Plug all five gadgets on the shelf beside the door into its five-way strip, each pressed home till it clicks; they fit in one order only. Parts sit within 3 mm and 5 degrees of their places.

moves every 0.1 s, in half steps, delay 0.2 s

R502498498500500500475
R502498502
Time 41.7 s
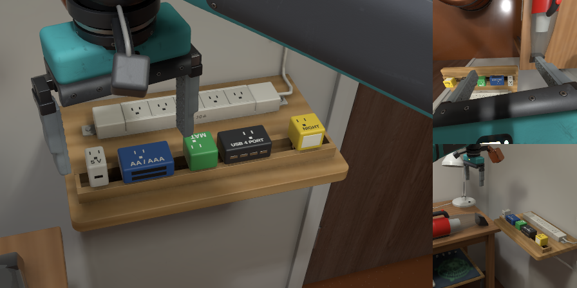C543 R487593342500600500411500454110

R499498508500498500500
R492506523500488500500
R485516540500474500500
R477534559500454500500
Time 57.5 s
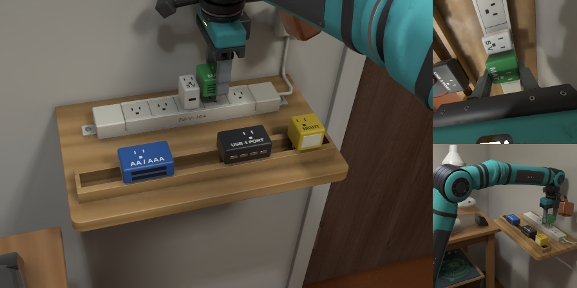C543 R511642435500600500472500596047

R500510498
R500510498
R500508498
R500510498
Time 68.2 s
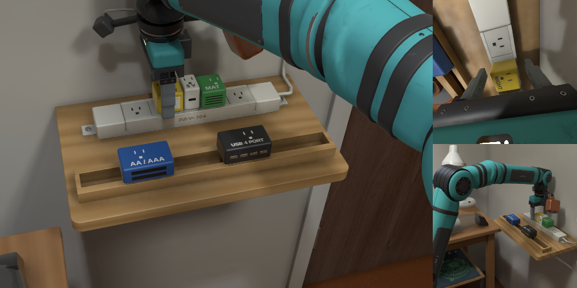C543 R489647428500600500472500596072

R498426477
R494440452
R489466425
R485488400
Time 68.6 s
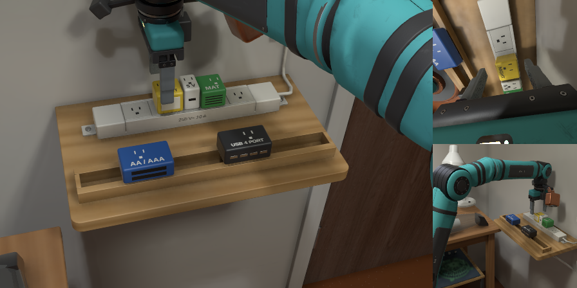C543 R488637426500600500472500596072

R481494387
R481498381
R482504385
R487524404
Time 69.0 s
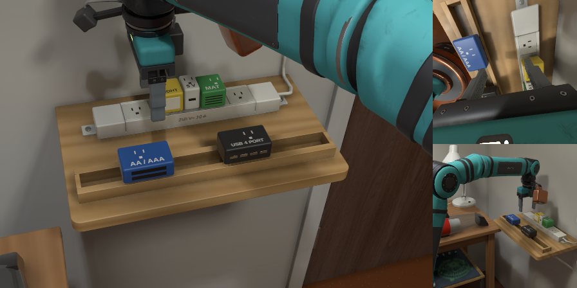C543 R485635407500600500472500596072

R490544429
R495564460
R497568481
R501556494
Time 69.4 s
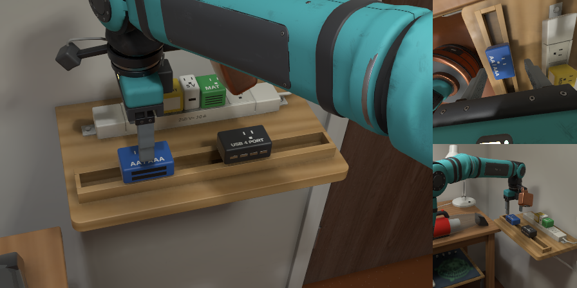C543 R483640394500600500472500596072

R503536496
hold
R502504498
hold
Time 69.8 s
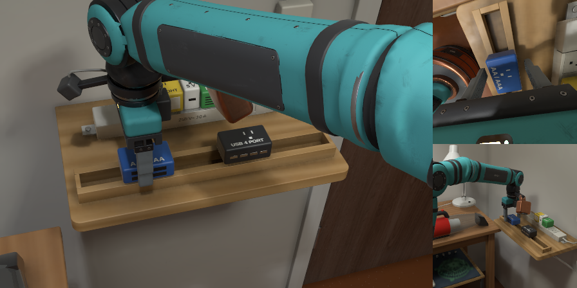C543 R483650392500600500472500596072

hold
hold
R502496498500500500460
R502496498500500500460
R502498498500500500460
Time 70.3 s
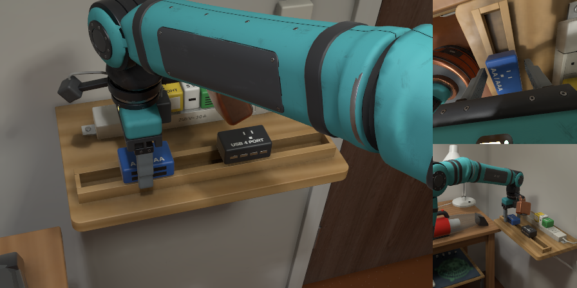C543 R483650392500600500472500596072

R502498500500500500460
R502494500500500500490
R502480500502500500490
R502460500502500500490
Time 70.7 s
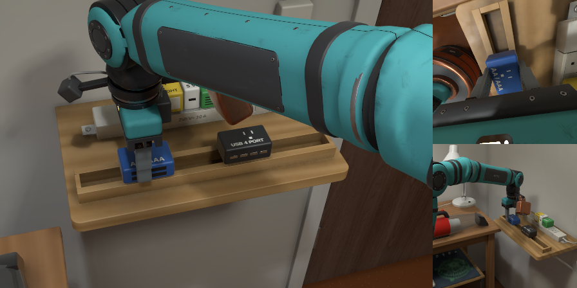C543 R483650392500600500472500596049

R508426503
R516406513
R534412537
R553436558
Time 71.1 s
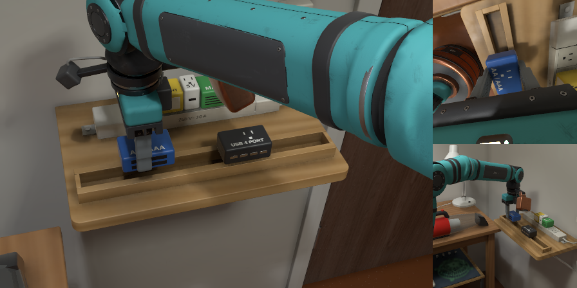C543 R484640393500600501472500596049

R570466577
R580484589
R583494594500500500500
R585498594
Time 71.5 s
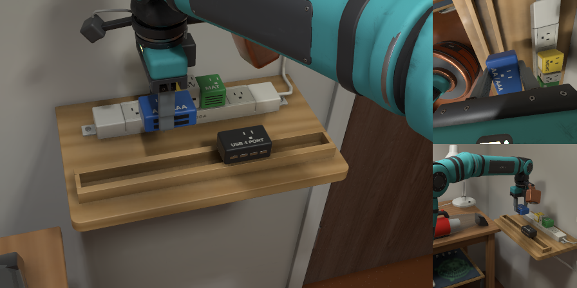C543 R494632405500600500472500596049

R585496594
R585498592
R583498592
R580498587
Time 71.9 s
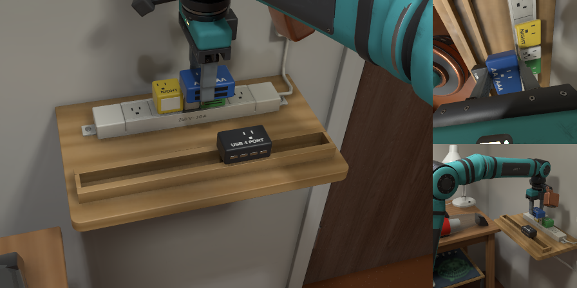C543 R506632420500600500472500596049

R566504575
R551514556
R529534532
R514548513
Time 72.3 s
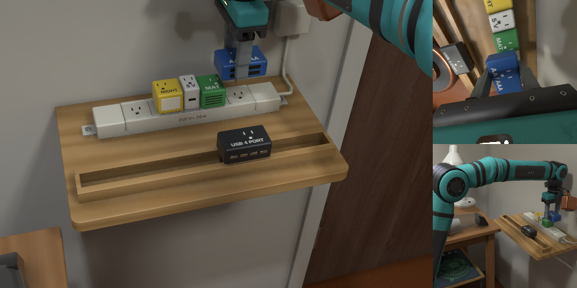C543 R519633435500600500472500596049

R504546501
R502532498
R500516498
hold
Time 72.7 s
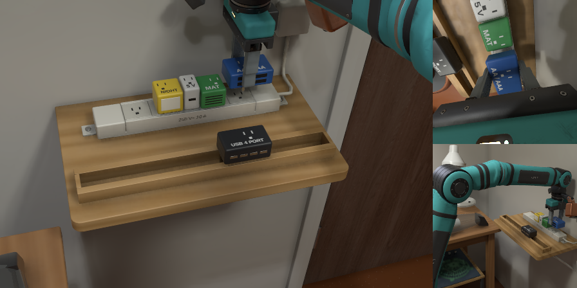C543 R522640438500600500472500596049

hold
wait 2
R497500495
R495502495
R495504495
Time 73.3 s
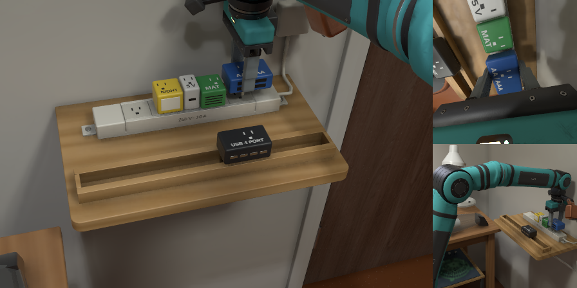C543 R522642438500600500472500596049

R496506497
R498508498
R500510498
R500510498
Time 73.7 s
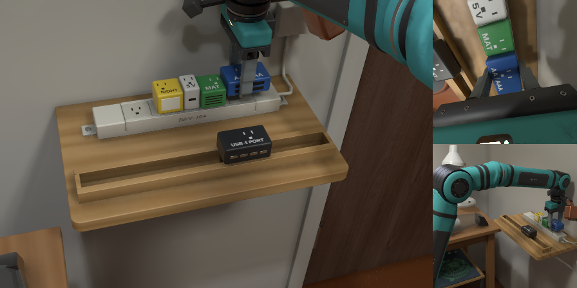C543 R521644437500600500472500596049

R500510498
R500510498
R500512498
R500514498
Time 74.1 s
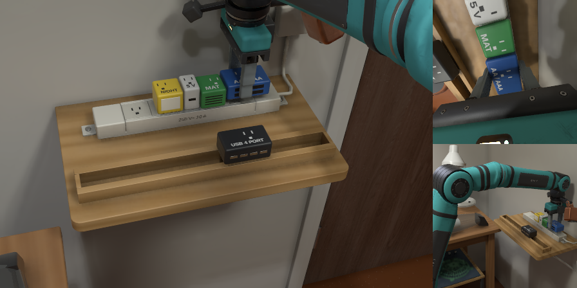C543 R521645437500600500472500596049

R500514498
R500514498
R500516498
R500520498
